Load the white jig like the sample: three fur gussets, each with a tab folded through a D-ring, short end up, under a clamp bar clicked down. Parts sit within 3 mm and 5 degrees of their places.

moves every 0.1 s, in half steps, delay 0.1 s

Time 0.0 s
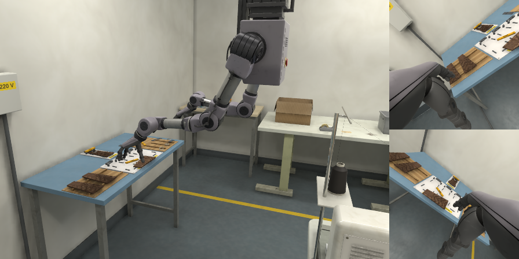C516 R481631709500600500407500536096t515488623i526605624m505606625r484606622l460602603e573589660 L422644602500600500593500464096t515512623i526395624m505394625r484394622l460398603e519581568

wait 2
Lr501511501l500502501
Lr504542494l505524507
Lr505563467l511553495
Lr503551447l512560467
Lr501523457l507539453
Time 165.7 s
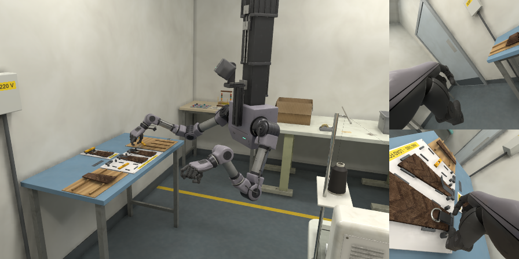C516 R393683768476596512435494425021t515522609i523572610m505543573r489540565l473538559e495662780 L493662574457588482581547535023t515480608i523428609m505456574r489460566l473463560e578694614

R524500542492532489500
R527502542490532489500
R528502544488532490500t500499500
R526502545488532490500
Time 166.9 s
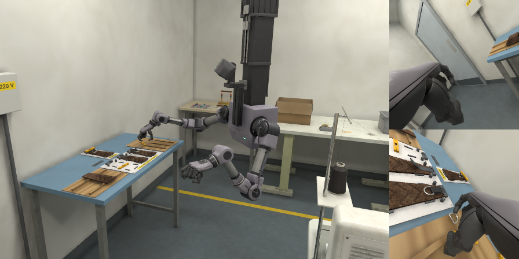C516 R408683790497600499403497474027t516517608i523575610m505543574r489540566l473538559e511654806 L493662575457588482581547535023t515480608i523428609m505456574r489460566l473463560e578694614

hold
R500500500
B500500499
B501501491
B502503476
B503504459
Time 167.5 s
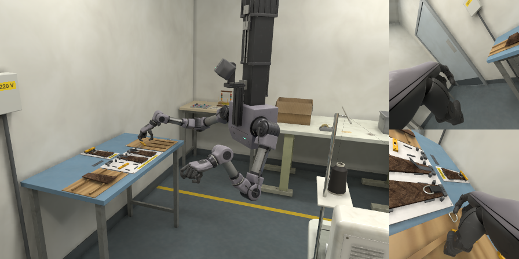C516 R408683792498600499403497475027t516517608i523575610m505543574r489540566l473538559e512654807 L492662575457588482581547534023t515480608i523428609m505456574r489460566l473463560e577694614

B504505445
B505506437
B505506434
B505506436
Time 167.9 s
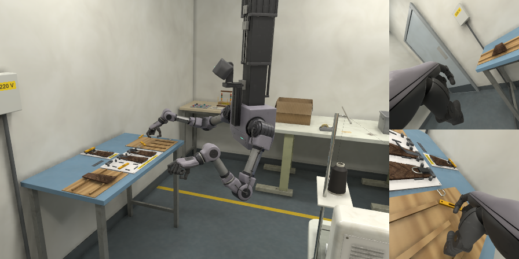C516 R424683816497600500401497490027t516517608i523575610m505543574r489540566l473538559e529654815 L474662589454588489586547521023t515480608i523428609m505456574r489460566l473463560e564694615

B504506444
B503505456
B502503472
B501501488
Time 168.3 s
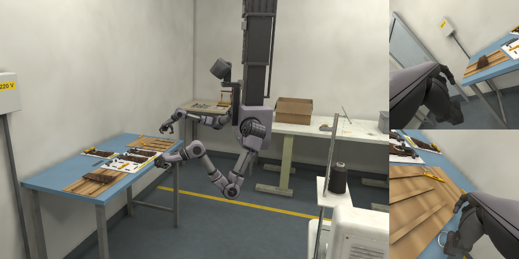C516 R446683839497600500400497507027t516517608i523575610m505543574r489540566l473538559e549654821 L456662607453588497588547506023t515480608i523428609m505456574r489460566l473463560e549694618

hold
hold
hold
hold
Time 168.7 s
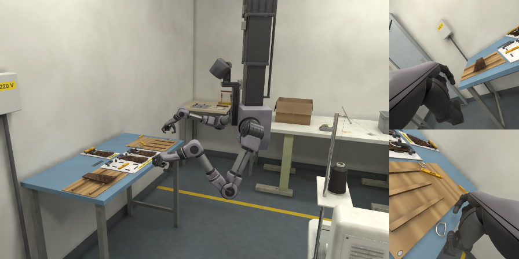C516 R449683842497600500400497509027t516517608i523575610m505543574r489540566l473538559e551654821 L454662610453588498588547504023t515480608i523428609m505456574r489460566l473463560e547694618

hold
R500516500
R501532502
R501544502500502500500
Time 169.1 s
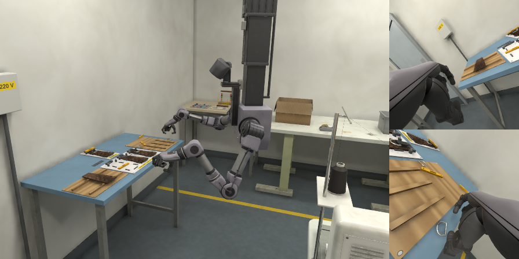C516 R449686842498600500400498509027t516517608i523575610m505543574r489540566l473538559e551655821 L454662610453588498588547504023t515480608i523428609m505456574r489460566l473463560e548694618

R499548503
R501542502499502498500
R500530500
R500522500
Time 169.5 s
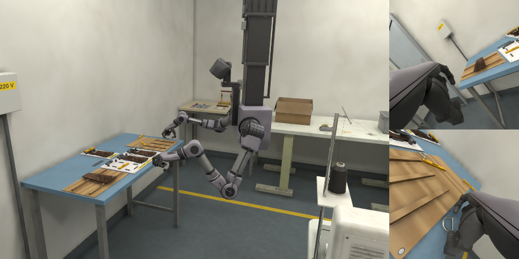C516 R449694842498600500401498510027t516517608i523575610m505543574r489540566l473538559e551659818 L454662610453588498588547504023t515480608i523428609m505456574r489460566l473463560e548694618

R500514500
R500508500
Ri500501500
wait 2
Rt500505501i500497500
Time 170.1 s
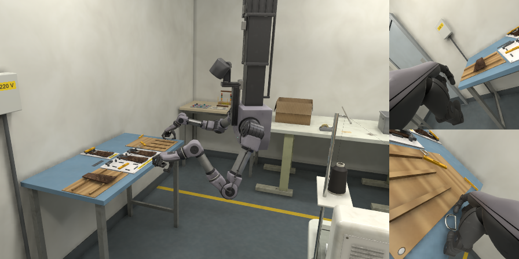C516 R449697842498600500401498510027t516517608i523575609m505543574r489540566l473538559e551661817 L454662610453588498588547504023t515480608i523428609m505456574r489460566l473463560e548694618

Rt500506500i500495500
hold
Ri500495500
Rt500500501i500500501
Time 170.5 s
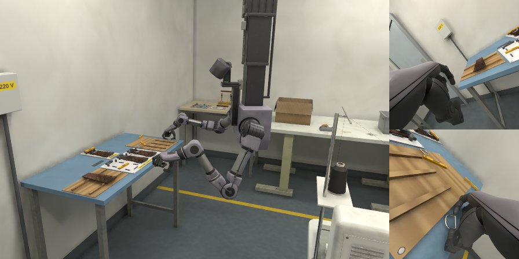C516 R449697843498600500401498510020t516522608i523570609m505543574r489540566l473538559e551661817 L454662610453588498588547504023t515480608i523428609m505456574r489460566l473463560e548694618

Ri500498499r500500499
Rt500502500i500497499m500500497r500500497l500500498
hold
Rt500504499i500496499m500500497r500500497l500500497
R500502500t500504500m500500497r500500497
R500500500m500500497l500500498
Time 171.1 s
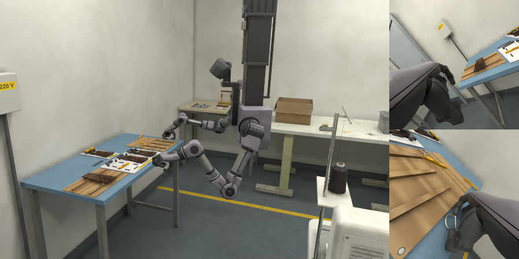C516 R449697842498600500401498510020t516522608i523570609m505543571r489540563l473538557e551661817 L454662610453588498588547504023t515480608i523428609m505456574r489460566l473463560e548694618

Rm500500497r500501497l500500498
R500496500m500500497
R500490500
R500478500i500495499m500501498r500501499l500501498
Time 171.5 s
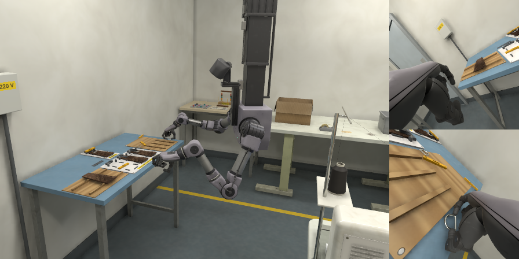C516 R449697842498600500401498510019t515522608i523570609m505543567r488541559l473538555e551661817 L454662610453588498588547504023t515480608i523428609m505456574r489460566l473463560e548694618

R500466500t501505499i500494499m500501498r500501498
R499454498501498502500
R495444491501496502500m500501498r500501498l500501498
R489448474505488502500
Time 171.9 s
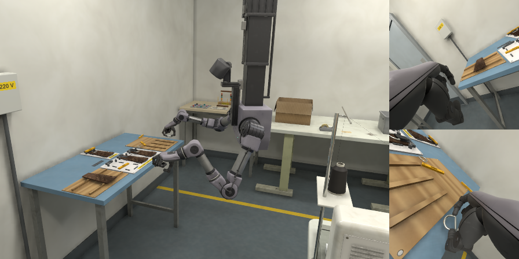C516 R449690842498600500401498510020t515522609i523569610m505544565r488542557l473539553e551657819 L454662610453588498588547504023t515480608i523428609m505456574r489460566l473463560e548694618

R478466453510478502500
R471486436512470505500
R468492431513468507500
R470494434513468507500
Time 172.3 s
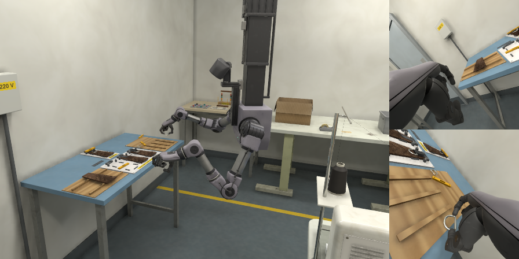C516 R443682831494600507401494491020t515522609i523569610m505545563r488543556l472539551e547659817 L454662610453588498588547504023t515480608i523428609m505456574r489460566l473463560e548694618

R468494435513466507500
R468494435511466508500
R470496434509468509500
R471496436509468509500
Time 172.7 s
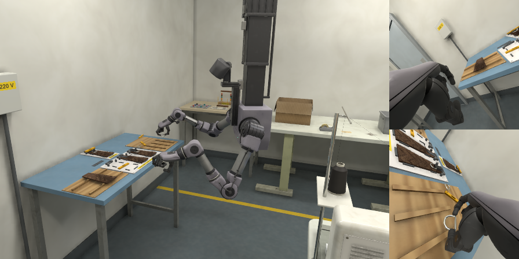C516 R436680817485598514406491466020t515522609i523569610m505545563r488543556l472539551e540665809 L454662610453588498588547504023t515480608i523428609m505456574r489460566l473463560e547694618

R471496441509468509500
R474496446509472509500
R478496453506476508500
R484498465504482507500
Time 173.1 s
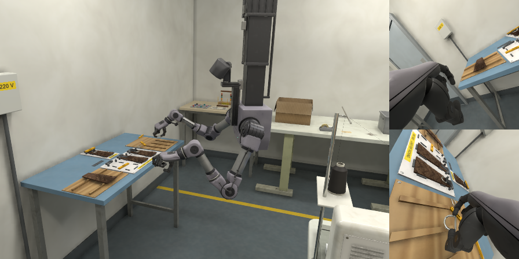C516 R430679805475596517417488445020t515522609i523569610m505545563r488543556l472539551e533670801 L454662610453588498588547504023t515480608i523428609m505456574r489460566l473463560e547694618

R491498478503488505500
R495500487
R497500495500498500500
R499500498500498500500
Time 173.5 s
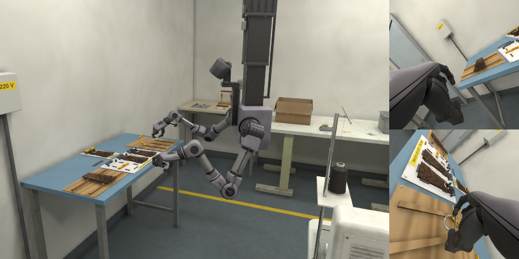C516 R428679800471594516422487439020t515522609i523569610m505545563r488543556l472539551e531671797 L454662610453588498588547504023t515480608i523428609m505456574r489460566l473463560e547694618

hold
hold
B502503504
B508514514
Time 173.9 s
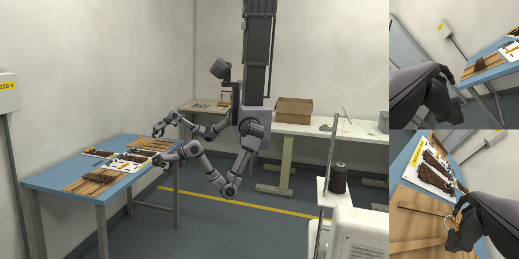C516 R428679800471594516423487438020t515522609i523569610m505545563r488543556l472539551e530671797 L454662610453588498588547505023t515480608i523428609m505456574r489460566l473463560e548694618

B515528528
B521540541
B524546548
B524546547
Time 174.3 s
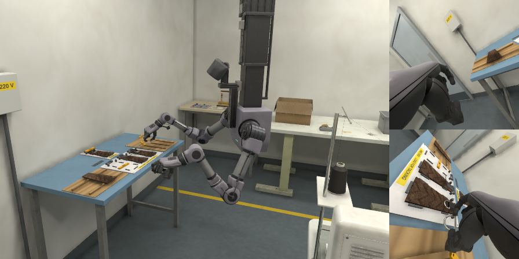C516 R412679771470594513429487431020t515522609i523569610m505545563r488543556l472539551e518671782 L456662584453588493587547513023t515480608i523428609m505456574r489460566l473463560e548694604

B521540541
B516530530
B509516517
hold
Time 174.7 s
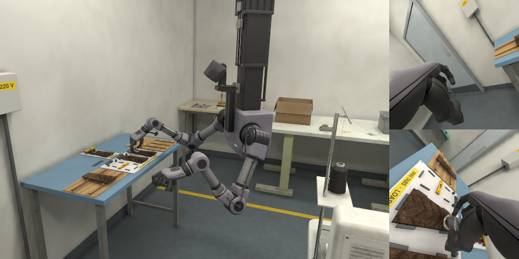C516 R397679733469594510437487424020t515522609i523569610m505545563r488543556l472539551e499671754 L462662552454588488585547522023t515480608i523428609m505456574r489460566l473463560e552694581

hold
hold
hold
hold
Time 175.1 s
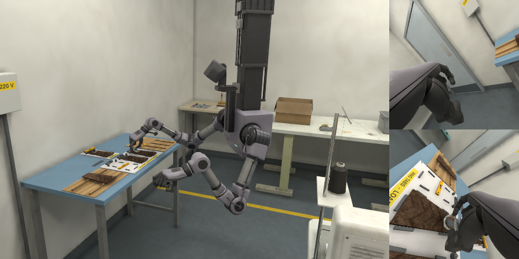C516 R397679734469594510437487423020t515522609i523569610m505545563r488543556l472539551e498671752 L463662553455588488585547523023t515480608i523428609m505456574r489460566l473463560e552694580

hold
hold
R496508493495500496500
R493516483494500492500
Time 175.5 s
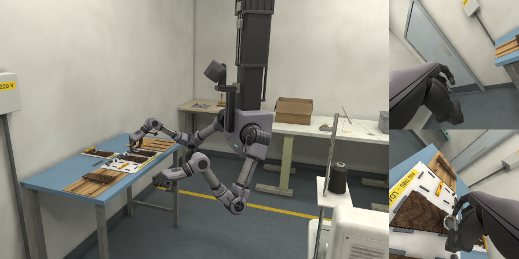C516 R396679733469595509437487423020t515522609i523569610m505545563r488543556l472539551e498671752 L463662553455588488585547523023t515480608i523428609m505456574r489460566l473463560e552694580

R491520478491500491500
R492520480490500489500t501506497m500500499l500501500
R492520484492498489500
R490518489493498490500
